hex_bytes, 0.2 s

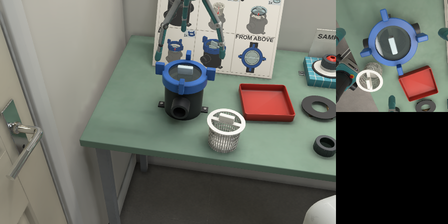R 61 494 815, 0 100 0, 82 0 57, 175, tips 0 -96 200, 83 48 200, -83 48 200. Camera 1518, 1 67 74, 100 -1 0

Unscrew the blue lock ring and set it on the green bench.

8327EC93380080080010380088080078D7C08008737C0800
